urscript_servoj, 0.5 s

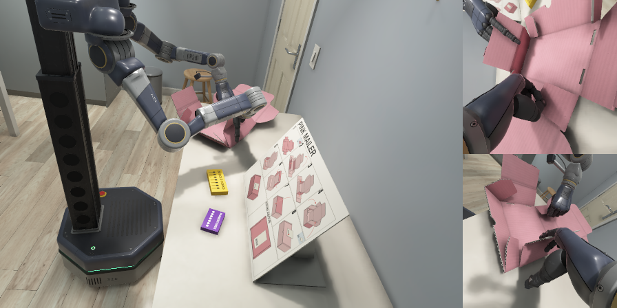R joints 40 54 -58 72 83 -89 -67, 518 -158 74, 1 6 -100, 4 100 6, 87, tips 15 -9 124, 24 104 124, -6 81 128, -17 105 121, -28 100 105. L joints 36 59 -79 83 68 -65 -49, 534 88 35, 23 17 -96, -13 98 14, 0, tips 27 -57 93, 20 -46 110, 6 -45 63, -11 -43 56, -22 -42 51. Torso joints 554. Base. Camera 178 -1123 660, 28 78 -56, 96 -24 15
servoj([0.6997, 0.9489, -1.0063, 1.2650, 1.4427, -1.5489, -1.1778]) # right
rq_move(25) # right
set_thumb([0.015, -0.009, 0.124]) # right
set_index([0.024, 0.104, 0.124]) # right
set_middle([-0.006, 0.081, 0.128]) # right
set_ring([-0.017, 0.105, 0.121]) # right
set_little([-0.028, 0.100, 0.105]) # right
servoj([0.6344, 1.0213, -1.3774, 1.4466, 1.1799, -1.1406, -0.8472]) # left
rq_move(255) # left
set_thumb([0.027, -0.057, 0.093]) # left
set_index([0.020, -0.046, 0.110]) # left
set_middle([0.006, -0.045, 0.063]) # left
set_ring([-0.011, -0.043, 0.056]) # left
set_little([-0.022, -0.042, 0.051]) # left
set_torso([0.554])
set_base([0.000, 0.000, 0.0000])

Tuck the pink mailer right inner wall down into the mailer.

servoj([0.6637, 0.9667, -1.0196, 1.2186, 1.4792, -1.5992, -1.2750]) # right
rq_move(0) # right
set_thumb([0.015, -0.008, 0.124]) # right
set_index([0.014, 0.088, 0.127]) # right
set_middle([0.023, 0.121, 0.116]) # right
set_ring([-0.015, 0.103, 0.122]) # right
set_little([-0.028, 0.102, 0.104]) # right
servoj([0.6217, 1.0262, -1.3706, 1.4346, 1.1877, -1.1331, -0.8569]) # left
set_thumb([0.021, -0.057, 0.098]) # left
set_index([0.024, -0.032, 0.091]) # left
set_middle([0.006, -0.044, 0.063]) # left
set_ring([-0.010, -0.042, 0.056]) # left
set_little([-0.021, -0.041, 0.051]) # left
set_base([0.000, 0.000, 0.0001])
